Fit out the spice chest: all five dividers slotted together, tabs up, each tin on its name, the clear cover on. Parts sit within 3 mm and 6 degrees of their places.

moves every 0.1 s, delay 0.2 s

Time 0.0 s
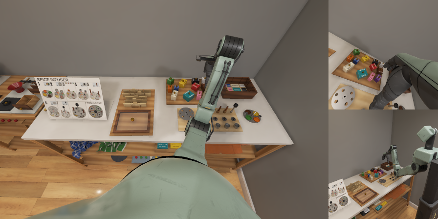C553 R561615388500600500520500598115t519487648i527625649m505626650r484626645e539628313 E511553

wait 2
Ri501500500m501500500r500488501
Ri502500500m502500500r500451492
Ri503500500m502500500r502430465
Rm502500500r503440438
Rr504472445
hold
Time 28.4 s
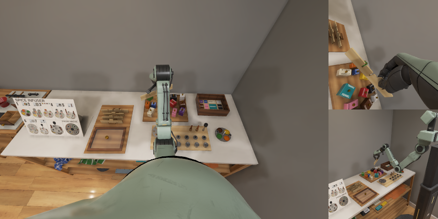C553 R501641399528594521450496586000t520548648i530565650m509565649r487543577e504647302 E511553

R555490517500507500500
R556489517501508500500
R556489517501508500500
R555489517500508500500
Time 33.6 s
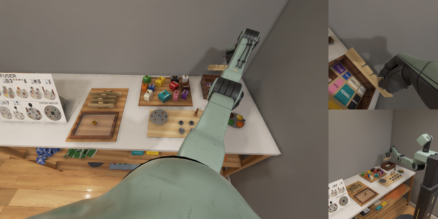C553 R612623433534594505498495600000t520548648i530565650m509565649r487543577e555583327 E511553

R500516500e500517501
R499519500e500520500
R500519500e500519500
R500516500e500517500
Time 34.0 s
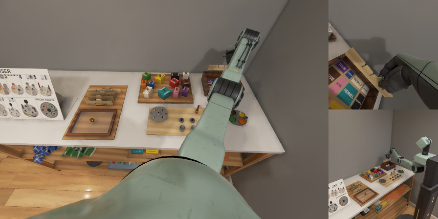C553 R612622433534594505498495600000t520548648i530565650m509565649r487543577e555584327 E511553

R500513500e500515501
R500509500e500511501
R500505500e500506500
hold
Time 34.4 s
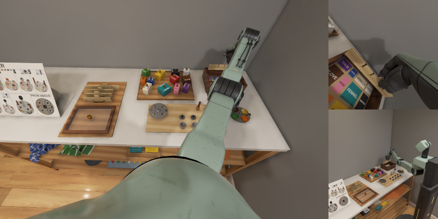C553 R612621433534594505498495600000t520548648i530565650m509565649r487543577e555583327 E511553

hold
hold
hold
R499502499501501500500
R498504499502502499500
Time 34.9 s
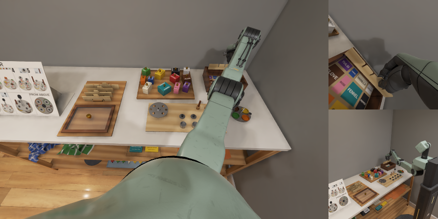C553 R612620433534594505498495600000t520548648i530565650m509565649r487543577e555583327 E511553

R497506498502501498500
R497505498501500497500
R499505498500500497500
R499504500
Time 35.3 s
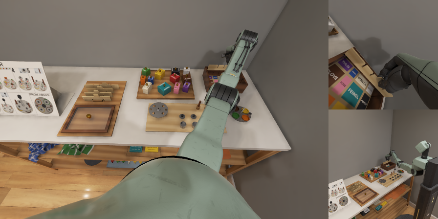C553 R612622432537593507499492600000t520548648i530565650m509565649r487543577e554591326 E511553

hold
R500500502500501500500
R501500503500502500500
R500501503500502500500
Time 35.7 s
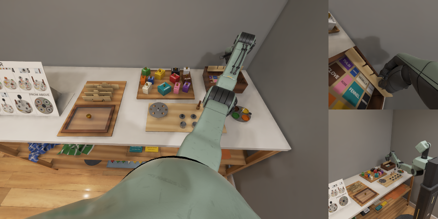C553 R612623433538592507500493600000t520548648i530565650m509565649r487543577e553592326 E511553

R500502501
R501502500
R501502499500499501500
R501503499500497502500
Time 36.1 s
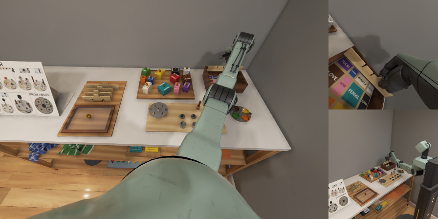C553 R612624433538592506502493600000t519548648i530565650m509565650r487543577e553591326 E511553

R500502499
R499502499
R498501499500501501500
R499501497500502501500
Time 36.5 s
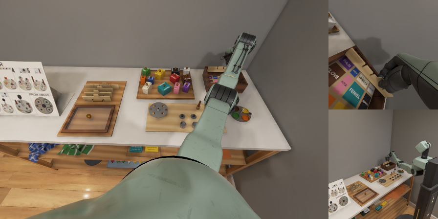C553 R612625433536593507499493600000t519548648i530565650m509565649r487543577e554591326 E511553

R500500497500503500500
R499501497500503500500
hold
R499500500
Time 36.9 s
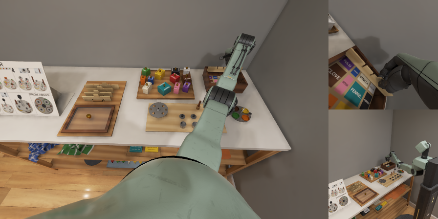C553 R612625432536593506503492600000t519548648i530565650m509565649r487543577e553593325 E511553

R500500502499498501500
R500500504500496501500
R499500504500496500500
R499501503500497500500
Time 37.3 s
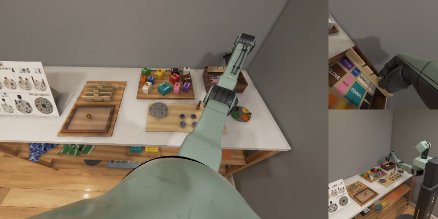C553 R612625433535593507500493600000t519548648i530565650m509565649r487543577e554591326 E511553

R499501502
R499502500
R500502499500501500500
R501503498500502501500
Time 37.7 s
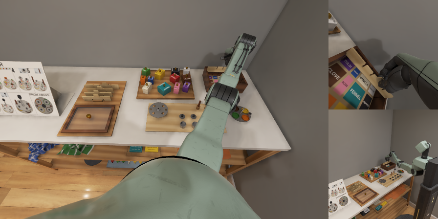C553 R612626433535593508498493600000t519548648i530565650m509565649r487543577e554589326 E511553

hold
hold
hold
hold
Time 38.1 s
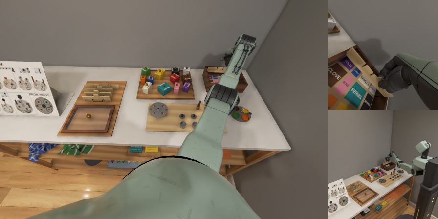C553 R612627433534594507500493600000t519548648i530565650m509565649r487543577e554590326 E511553

R500503499
R500506499501500500500
R500512500
R500516500
R499517500
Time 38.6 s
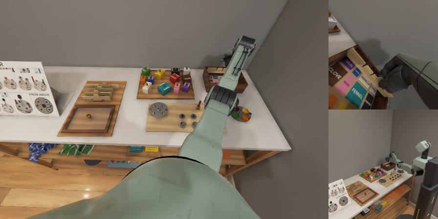C553 R612629433534594508500492600000t519548648i530565650m509565649r487543577e554592325 E511553

R499517500
R500517500
R500516500
R499514500
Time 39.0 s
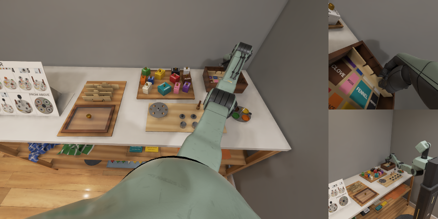C553 R612637433534594508500492600000t519548648i530565650m509565650r487543577e554595324 E511553

R500510500
R500506500
R500504500
hold
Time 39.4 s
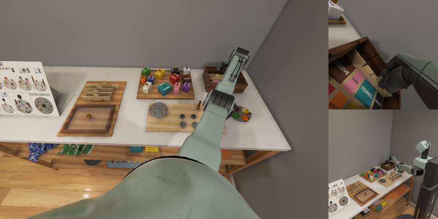C553 R612642433534594508500492600000t519548648i530565650m509565649r487543577e553596324 E511553

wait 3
R500502500t501514495i499493497m499493497r500499501
Rt501500500i500499500m500499500r500500501
R500500500t500499500i500501500m500501500r500500499
R500499500r500501499
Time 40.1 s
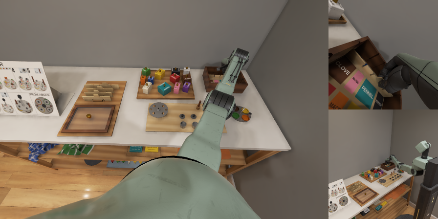C553 R612642433535594508499492600000t520546649i531566650m509565650r487543578e554596324 E511553

R500496500t500500499i500501500m500501500
R500491500t500499500i500501500m500501500
R500478500t500496500i500505500m500505500
R498466500t500493500i500507500m500507500r500502502
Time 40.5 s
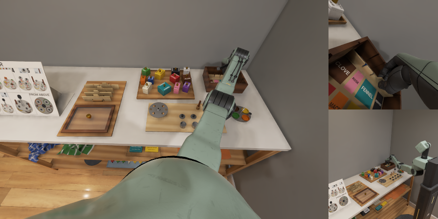C553 R612639433534594508499492600003t519545648i531568650m509567650r487543577e553596324 E511553

R488458500t500494500i500505500r500503502
R475459500t500497500r500504502
R458474501499500501500
R444492503m499500500
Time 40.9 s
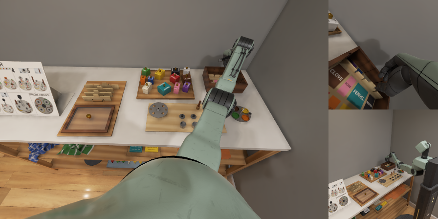C553 R607624433534594508500491600015t519539648i531573650m509574650r487546579e551595326 E511553

R438501503499500501500
R436502503
R435502502499499502500
R435502502
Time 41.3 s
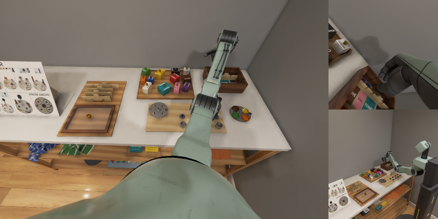C553 R581621434533594508500491600016t519539648i531573650m508574650r487548579e538607327 E511553

R436502502499499502500
R436502501
R437501500499500502500
R437501499499500502500
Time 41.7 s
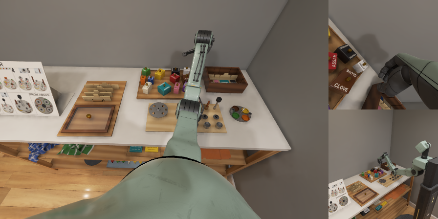C553 R553622434531595508498492600016t519539648i531573650m508574650r487548579e524613328 E511553

R437501498499499502500
R437501497499499502500
R437500496500499502500
R437501494500499502500
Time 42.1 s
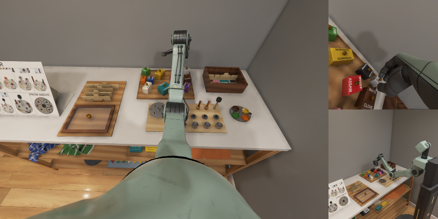C553 R521622433528596508498493600016t519539648i531573650m508574650r487548579e509617328 E511553

R437501493499499502500
R438501492499499502500
R438500491500499502500
R438501489499500502500
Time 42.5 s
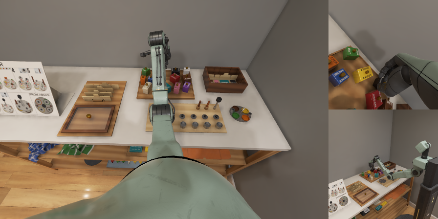C553 R493623430525596508497493600016t519539648i531573650m508574650r487548579e495619327 E511553

R439500488499500502500
R439500487500499502500
R439501486500499502500
R439501485499499502500
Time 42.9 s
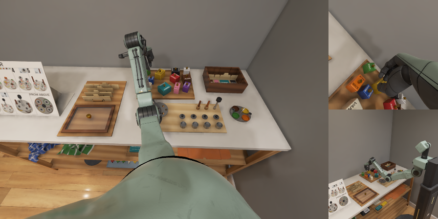C553 R469623425523597508496493600016t519539648i531573650m508574650r487548579e480619324 E511553

R439500484499499502500
R439500484
R440501484500500502500
R440501483500499502500
